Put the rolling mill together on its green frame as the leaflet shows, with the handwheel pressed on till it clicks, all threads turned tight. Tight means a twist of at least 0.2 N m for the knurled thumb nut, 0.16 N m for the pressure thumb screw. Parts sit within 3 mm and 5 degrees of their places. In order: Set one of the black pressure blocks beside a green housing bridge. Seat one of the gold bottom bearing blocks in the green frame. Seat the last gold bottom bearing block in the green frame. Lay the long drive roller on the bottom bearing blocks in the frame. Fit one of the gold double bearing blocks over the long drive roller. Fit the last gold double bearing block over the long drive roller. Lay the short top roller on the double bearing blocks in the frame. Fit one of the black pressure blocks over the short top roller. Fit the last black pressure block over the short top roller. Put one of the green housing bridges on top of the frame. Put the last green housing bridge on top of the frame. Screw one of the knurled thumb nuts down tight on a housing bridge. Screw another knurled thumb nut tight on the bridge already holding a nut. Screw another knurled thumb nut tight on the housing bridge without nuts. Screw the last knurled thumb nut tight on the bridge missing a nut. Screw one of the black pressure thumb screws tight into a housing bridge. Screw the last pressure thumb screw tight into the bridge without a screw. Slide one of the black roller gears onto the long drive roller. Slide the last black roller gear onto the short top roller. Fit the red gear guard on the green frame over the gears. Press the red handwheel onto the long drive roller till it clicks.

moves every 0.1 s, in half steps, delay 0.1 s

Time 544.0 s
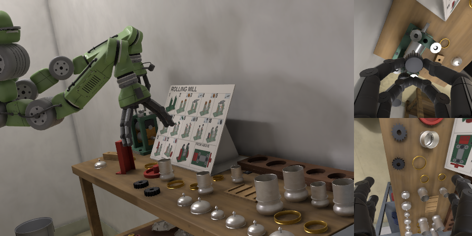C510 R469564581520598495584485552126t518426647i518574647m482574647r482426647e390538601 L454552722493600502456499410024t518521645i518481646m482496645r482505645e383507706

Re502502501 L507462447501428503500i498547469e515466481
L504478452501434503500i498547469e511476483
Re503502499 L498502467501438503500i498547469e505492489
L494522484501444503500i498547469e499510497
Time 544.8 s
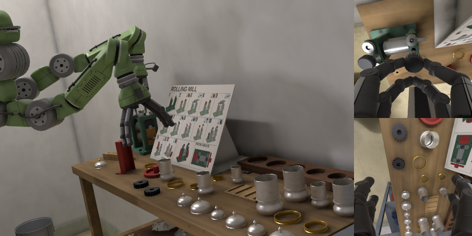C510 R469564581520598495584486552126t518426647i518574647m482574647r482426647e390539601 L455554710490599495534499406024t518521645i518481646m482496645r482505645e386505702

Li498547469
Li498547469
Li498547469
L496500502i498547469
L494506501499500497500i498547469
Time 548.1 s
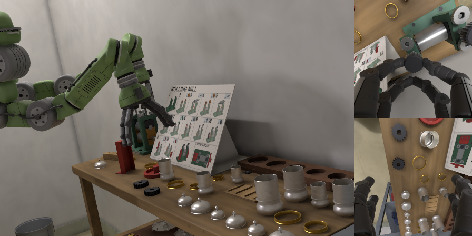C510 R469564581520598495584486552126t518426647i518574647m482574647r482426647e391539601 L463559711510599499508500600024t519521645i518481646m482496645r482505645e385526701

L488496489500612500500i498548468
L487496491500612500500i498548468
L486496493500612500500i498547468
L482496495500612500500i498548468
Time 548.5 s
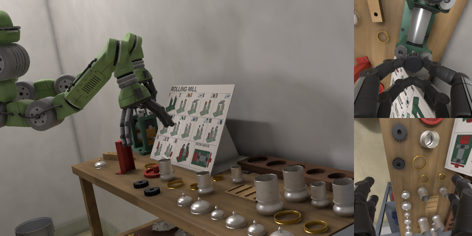C510 R469564581520598495584485552126t518426647i518574647m482574647r482426647e390539601 L461559708506599492580500561024t519521645i518481646m482496645r482505645e386526702

L482496498500612500500i498548468
L483496500499608502500t500474488i499538479m500535475r500466476
L483496503500590500500t500491497i499515495m500513494r500487494
L488496504500566500500t500501500i500500501m500500501r500500501
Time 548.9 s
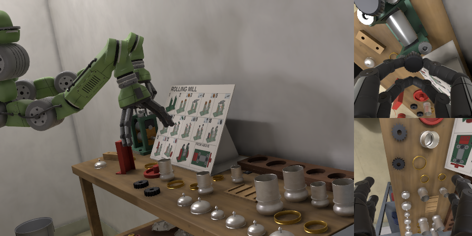C510 R469564581520598495584485552126t518426647i518574647m482574647r482426647e390539601 L458559707498599489599500485024t519521645i518481646m482496645r482505645e387523703

L492496502502538501500t500501500i500499500m500499500r500501500
Lt500501500i500499500m500499499r500501499e489458498
Lt500502500i500499499m500499499r500501499
L497498501500494500500t500506500i500496499m500494500r500507500
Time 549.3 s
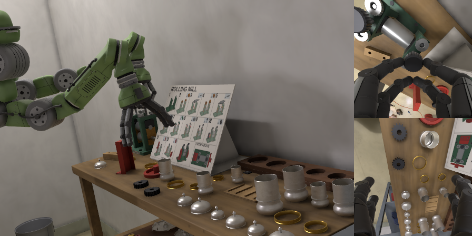C510 R469564581520598495584485552126t518426647i518574647m482574647r482426647e390539601 L457558707495599491592501462030t519523646i518478647m482493646r482508646e387520702

L500498500500474500500t500509500i500492499m500485500r500516500
L503498499500450500500t499506501i500493500m500481501r500518501
L506498499499422497500t499502501i500497501
L509498501501400498500t500498501i500501501
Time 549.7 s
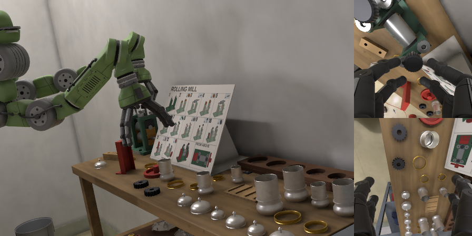C510 R469564581520598495584485552126t518426647i518574647m482574647r482426647e390539601 L458558707498599490599501488045t519531646i518471646m482478646r482523646e386520703

L511498505500390500500t500497500i500502500m500496500
L510498507500388500500t500497500
L508500510500388500500
L507498512501388498500r500501500
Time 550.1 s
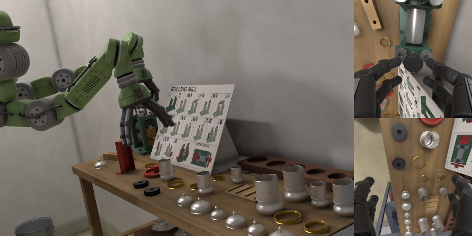C510 R469564581520598495584485552126t518426647i518574647m482574647r482426647e390539601 L461558708506600492577501564040t518528647i518472647m482472647r482527646e384519702

L504498512501390498500
L501498513500390500500
L499498516500390500500
L496498517501388498500
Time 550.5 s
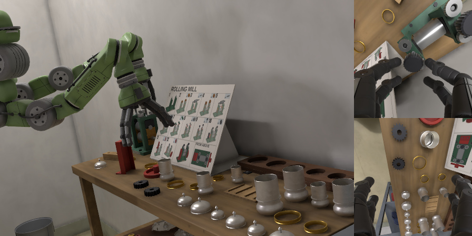C510 R469564581520598495584485552126t518426647i518574647m482574647r482426647e391539601 L462558711510600499504500600039t518528647i518472647m482472647r482528646e382517701

L493498514501388498500
L488498514500388500500e501490496
L485498512500390500500e505500496
L484498509500388500500e507500497
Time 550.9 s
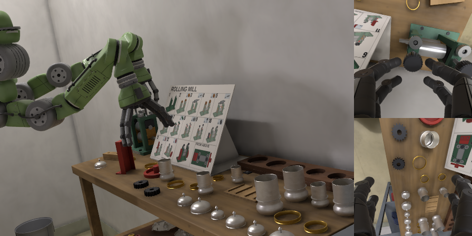C510 R469564581520598495584485552126t518426647i518574647m482574647r482426647e391539601 L461558714507599507429500570039t518528647i518472647m482472647r482528646e382514700

L484496506501388498500e508494498
L482498505500388500500e507492500
L480500501500388500500e509492501
L482500498500388500500e509492501
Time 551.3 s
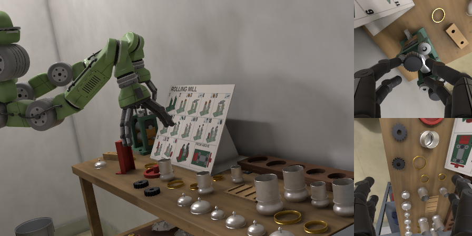C510 R469564581520598495584485552126t518426647i518574647m482574647r482426647e391539601 L458558716499599510400500494039t518528647i518472647m482472647r482528646e383513700

L483498493500388500500e511492502
L484498492500388500500e509494504
L487498491501388498500e508494506
L488500489500388500500e505492503
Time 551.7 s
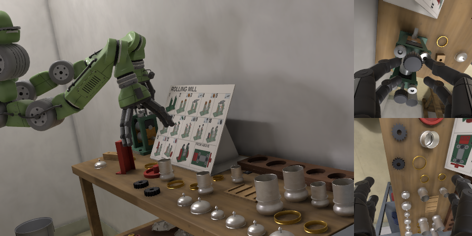C510 R469564581520598495584485552126t518426647i518574647m482574647r482426647e390539601 L455558714492599507437500422039t518528647i518472647m482472647r482528646e384512700

L492498487500388500500e504492505
Re503502499 L495498487500392500500e502488504
L496498488500410500500e501494503
Re503504499 L498498492500434500500t500497500i500503500m500503500r500498500e501496503
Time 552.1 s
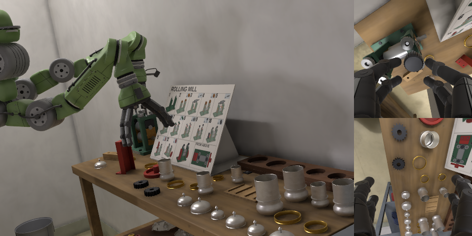C510 R469564581520598495584485552126t518426647i518574647m482574647r482426647e390539601 L454558711489599499512500401039t518528647i518472647m482472647r482528646e385510701

L498500496500464500500t500495500i500505500m500505500r500496500
L497498498t500495500i500505500m500505500r500496500
Lt500495500i500505500m500505500r500496500
Lt500500499i500505500m500505500r500496500
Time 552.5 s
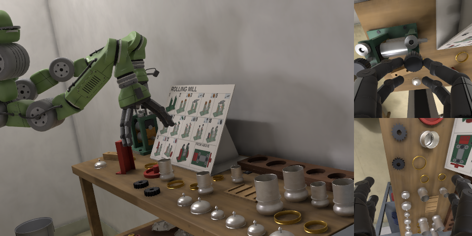C510 R469564581520598495584485552126t518426647i518574647m482574647r482426647e391539601 L454558710490599497535501406031t518523647i518477647m482477647r482524646e385509702

Lt500501500i500501500m500505500r500496500
Lm500505500r500496500
L497500501498502499500i500500499m500505500r500496500
Lm500505500r500496501
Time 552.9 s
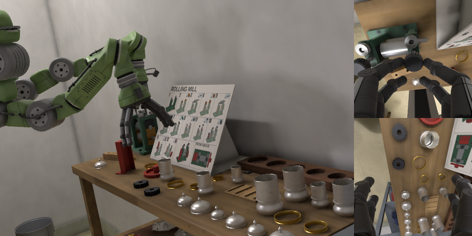C510 R469564581520598495584485552126t518426647i518574647m482574647r482426647e391539601 L454558710490599497534500406031t518524647i518477647m482482647r482520646e385509701

L497498501500502500500m500505500r500496500
Lm500505500r500495500
Li500499500m500505500r500494500
Lm500505500r500495500
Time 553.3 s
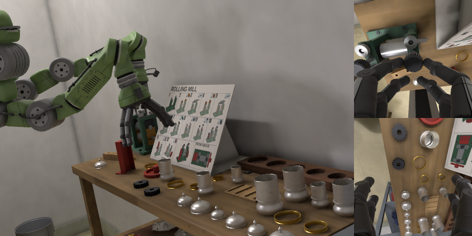C510 R469564581520598495584485552126t518426647i518574647m482574647r482426647e391539601 L454558710490599497533500406031t518524647i518477646m482488647r482515647e385509702

L494500501501502498500m500505500r500495500
Lm500506500r500494500
Lr500495500
Lt500499499m500501499
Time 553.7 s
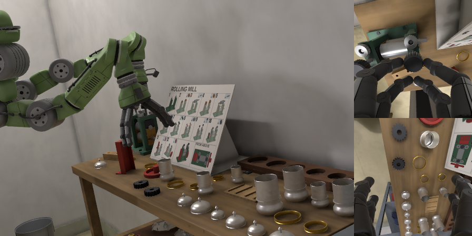C510 R469564581520598495584485552126t518426647i518574647m482574647r482426647e391539601 L454559710490599497532501405032t518524647i518476646m482494647r482509647e384510701

Lt500484495i500520493m500519489r500481490
Lt500471487i500538481m500536474r500465475
L497498501500504500500t500464480i500547470m500545461r500456462
L497496505500524500500m500544462
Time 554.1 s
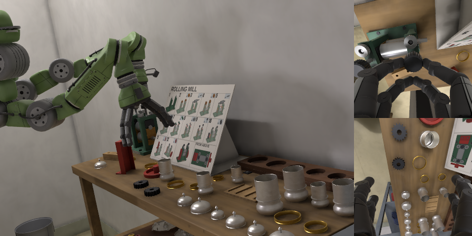C510 R469564581520598495584485552126t518426647i518574647m482574647r482426647e391539601 L454559710490599497532501405025t518520646i518479645m482496645r482506646e384510701

L496496509500548500500t500466481
L497496512500578500500m500543463
L499496516498600499500
L502496516498610499500e506520499
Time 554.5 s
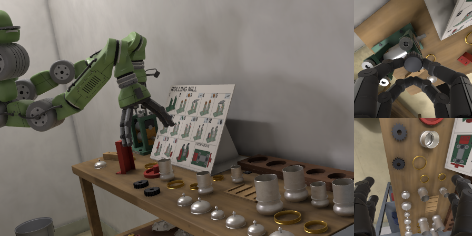C510 R469564581520598495584485552126t518426647i518574647m482574647r482426647e391539601 L454559712489599502488500401024t518520646i518479645m482497645r482506646e385511701

L504496515500612500500e501512498
L508496513501614498500e498506496
L509496511500614500500e497506498
L510496507500612500500e497512498
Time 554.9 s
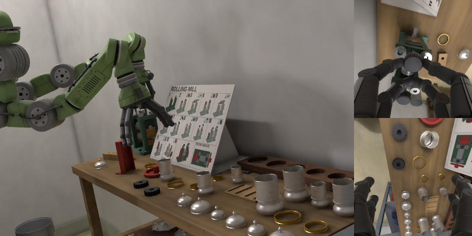C510 R469564581520598495584485552126t518426647i518574647m482574647r482426647e391539601 L456559715494599509418500442024t518520646i518480645m482497645r482506646e385515700

Re503500499 L512496503498612499500e497516501
L512496501498612499500
L511496498500614500500
L512496493500614500500
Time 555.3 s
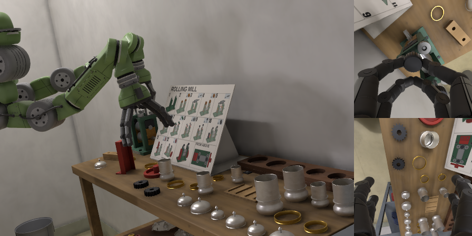C510 R469564581520598495584486552126t518426647i518574647m482574647r482426647e391540601 L459559716502599510402500522024t518520646i518480645m482497645r482506646e384519700

L508496491500612500500
L505496489500612500500
L503496488500612500500
L500496486499614502500
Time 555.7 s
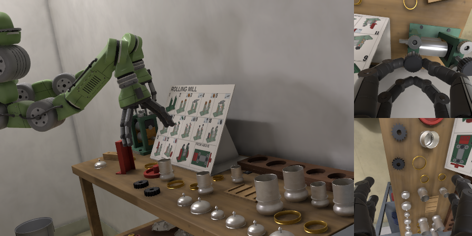C510 R470564581520598495584486552126t518426647i518574647m482574647r482426647e391540601 L462559713509599505451500587024t518520646i518480645m482497645r482506646e385524701

L497496486499612502500
L496496485500612500500e504494505
L490496486500612500500e501488506
L487496487500614500500
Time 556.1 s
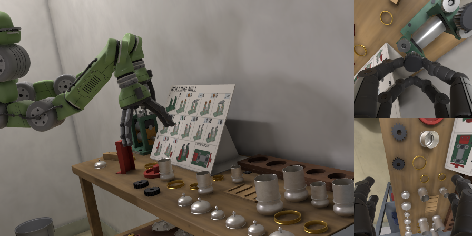C510 R469564581520598495584485552126t518426647i518574647m482574647r482426647e391539601 L463559710510599497532500595024t518520646i518480645m482497645r482506646e385526702

L485496490500614500500
L483496493500612500500
L482496495500612500500
L481496499500612500500
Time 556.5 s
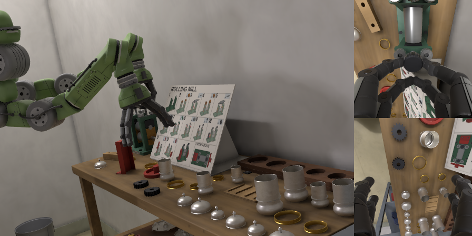C510 R469564581520598495584485552126t518426647i518574647m482574647r482426647e391539601 L460559707504599490592500539024t518520646i518480645m482497645r482506646e386525703

L480496501500608500500t500473487i500537480m500535474r500465475
L483496503500590500500t500491497i500514496m500514494r500486494
L488496504500566500500t500501500i500500501m500500501r500500501
L491496503500538500500t500501500i500499500m500499500r500501500
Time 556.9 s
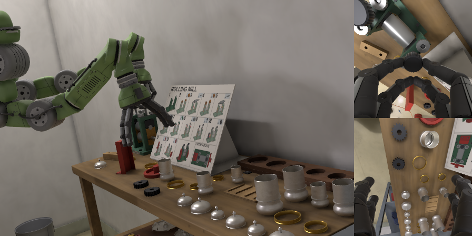C510 R469564581520598495584485552126t518426647i518574647m482574647r482426647e391539601 L457559707496599490595500468026t518521646i518479646m482496646r482506646e386522703

Lt500501500i500499500m500499499r500501499
Lt500501499i500498499m500499498r500501498
L497498501501494498500t500505499i500495499m500494499r500506499
L500498500501474498500t500511500i500491500m500484500r500516500
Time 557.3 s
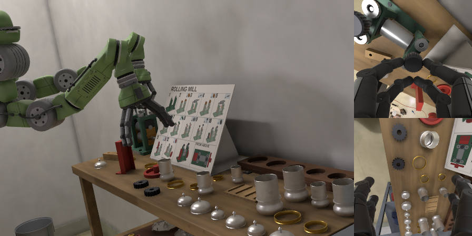C510 R469564581520598495584485552126t518426647i518574647m482574647r482426647e391539601 L457559707495599490591500458031t518524646i518477646m482494645r482509646e387520703

L501498498500448500500t500508501i500493501m500480501r500518501
L506498499500420500500t500503501i500497501
L510498500500400500500t500498501i500501501
L512498503500390500500t500496500i500503500
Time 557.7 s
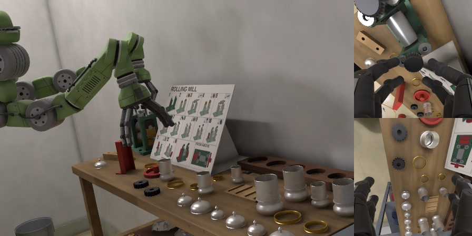C510 R469564581520598495584485552126t518426647i518574647m482574647r482426647e391539601 L458559707500599490600500502046t518532646i518470647m482475646r482526647e386520703

L511498505500388500500
L509500508500386500500t500498500m500499500
L507498512500388500500
L504498515501388498500
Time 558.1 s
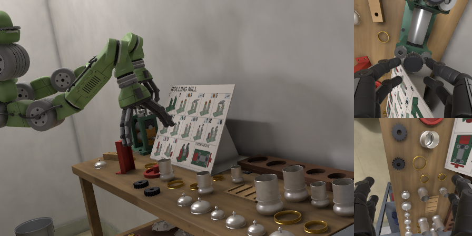C510 R469564581520598495584485552126t518426647i518574647m482574647r482426647e391539601 L462559709507599493565501576040t518528647i518472647m482473646r482527647e384519702

L502498516501388498500
L497498515500388500500
L495498514500388500500
L493498514500388500500e502488497
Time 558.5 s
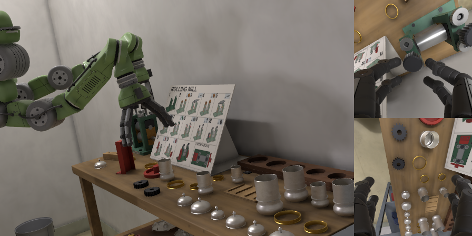C510 R469564581520598495584485552126t518426647i518574647m482574647r482426647e391539601 L462559712510600501486500599040t518528647i518472647m482472646r482527647e382516701

L491498513500388500500e504496498
L487498513501386498500e507498497
L483498510501386498500e507496497
L483498508500388500500e510494500
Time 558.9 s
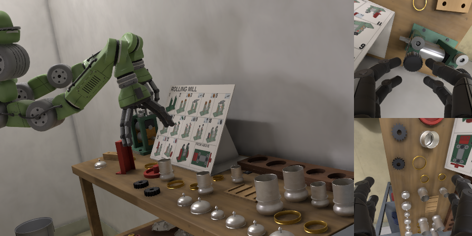C510 R469564581520598495584485552126t518426647i518574647m482574647r482426647e391539601 L461559715506599509417500556040t518528647i518472647m482472646r482527647e382515700

L482498505500388500500e512490501
L481500499500386500500e509488501
L481500496500386500500e509490501
L482498495500388500500e511492502
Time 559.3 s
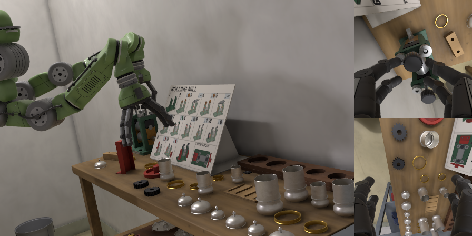C510 R469564581520598495584486552126t518426647i518574647m482574647r482426647e391539601 L457559715497599510403500475040t518528647i518472647m482472646r482527647e383513700

Re503502499 L483498493500388500500e508492503
L487498491501386498500e509492504
Re503502499 L489498488500386500500e507490505
L493498486500386500500e507490505
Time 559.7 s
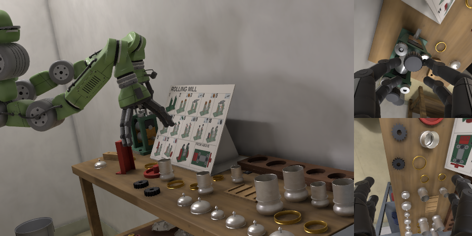C510 R469564581520598495584485552126t518426647i518574647m482574647r482426647e391539601 L455559713491599505454500411040t518528647i518472647m482472646r482527647e384511701

L495498487500390500500
L496498488500408500500e499494504
L498498492500434500500t500497500i500503500m500502500r500497500e501504503
L498500496500464500500t500495500i500505500m500504500r500495500
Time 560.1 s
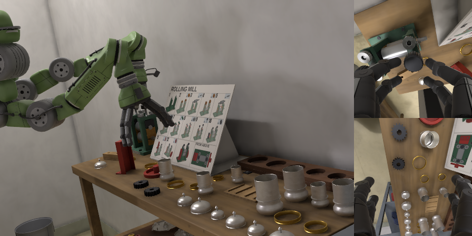C510 R469564581520598495584485552126t518426647i518574647m482574647r482426647e391540601 L454559710490599498525500403040t518528647i518472647m482472646r482527647e385509701

Lt500495500i500505500m500504500r500495500
Lt500495500i500505500m500504500r500495500
Lt500499500i500505500m500504500r500495500
L496500499500502500500i500505500m500504500r500495500
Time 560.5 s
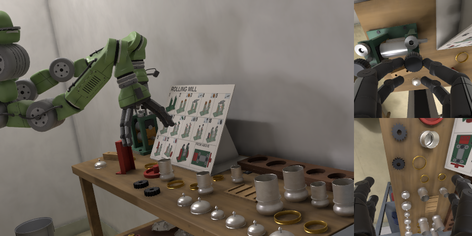C510 R469564581520598495584485552126t518426647i518574647m482574647r482426647e391540601 L454559710490599497535500406029t518523647i518477647m482477646r482522647e385509702

Li500500499m500504500r500495500
Li500499500m500504500r500495500
L497500501500502500500m500504500r500495500
Lm500504500r500495500
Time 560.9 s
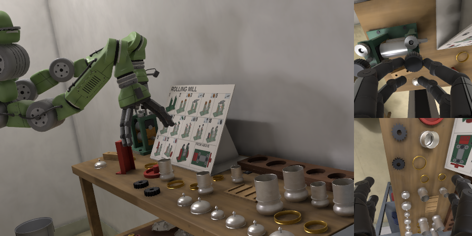C510 R469564581520598495584485552126t518426647i518574647m482574647r482426647e391540601 L454559710490599497534501406030t518523647i518477647m482482646r482516647e385509701

Lm500504500r500495500
L496498502499502497500m500504500r500495500
Lm500504500r500495500
Lm500504500r500495500
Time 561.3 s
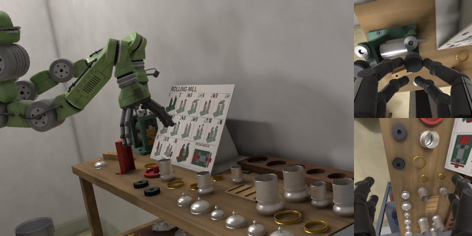C510 R469564581520598495584485552126t518426647i518574647m482574647r482426647e391540601 L454559710490599497533500405031t518523647i518477647m482486646r482510647e385510702

Lm500504501r500495500
Lm500504501
Lm500505500
Lt500499499i500502499m500502499
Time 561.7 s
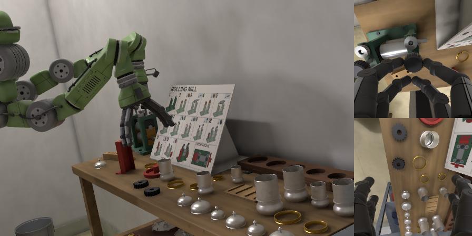C510 R469564581520598495584485552126t518426647i518574647m482574647r482426647e391540601 L454559710490599497533500405031t518523647i518477647m482490647r482505647e385510702

Lt500485495i500521492m500520489r500480489
L494498501500504500500t500472487i500539480m500536475r500464474
L495498504500524500500t500464480i500548469m500544463r500456461
L495498507500550500500
L495496511500580500500
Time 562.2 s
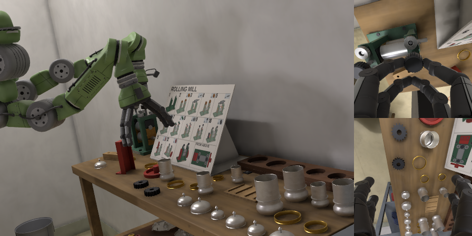C510 R469564581520598495584486552126t518426647i518574647m482574647r482426647e391540601 L454559710490599497526500403025t518521646i518480646m482494645r482503645e385510701

L497496515500602500500
L502496516500610500500e504516498
L503496514500612500500e499510497
L505496513500614500500e495506497
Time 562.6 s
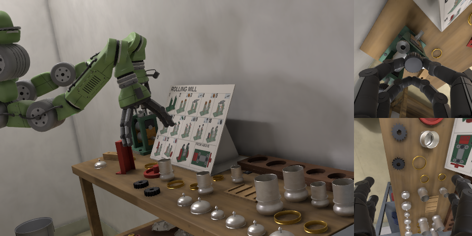C510 R469564581520598495584485552126t518426647i518574647m482574647r482426647e391540601 L455559713490599504458500409024t518521646i518480646m482494645r482503645e385514701

L507496512500614500500e495508497
Re503498499 L509496508500614500500e498518499
L511496505498614499500
L511496502498614499500
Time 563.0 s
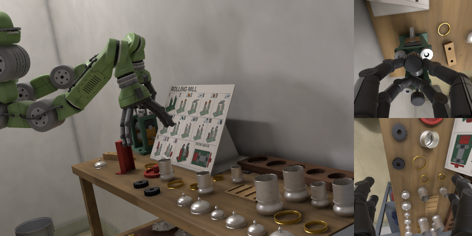C510 R469564581520598495584485552126t518426647i518574647m482574647r482426647e391540601 L457559715497599510404500471024t518520645i518480646m482494645r482503645e384517700

Re503498499 L510496500500614500500e502520501
L511496495500614500500
L509496494500614500500
L506496492500614500500
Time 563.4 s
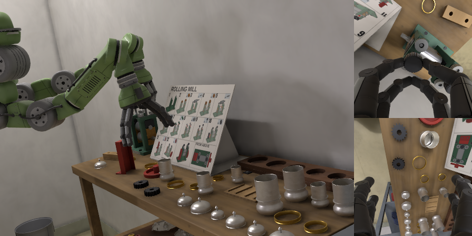C510 R469564581520598495584486552126t518426647i518574647m482574647r482426647e391539601 L461559715506599509415500553024t518520645i518480646m482494645r482503645e384522700

L503496488500614500500
L501496488500614500500
L497496486500614500500
L495496487500614500500e504494505
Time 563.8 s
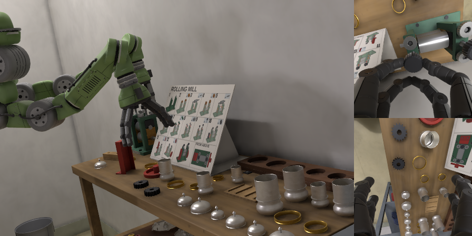C510 R469564581520598495584485552126t518426647i518574647m482574647r482426647e391539601 L463559712511599501483500599024t518520645i518480646m482494645r482503645e385526701

L492496487500614500500e504482505
L488496489500614500500
L487496491502614501500
L486496493502614501500
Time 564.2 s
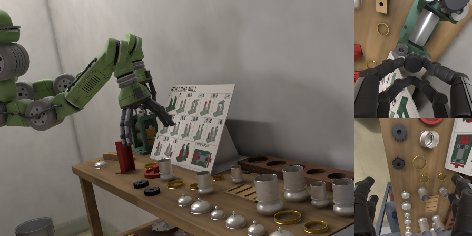C510 R469564581520598495584485552126t518426647i518574647m482574647r482426647e390539601 L462559709508599493563500578024t518520645i518480646m482494645r482503645e385525702

L482496495500614500500
L481496499500614500500
L482496502500610500500t500474488i500538480m500535476r500465475
L483496503500590500500t500491497i500514495m500513494r500487493
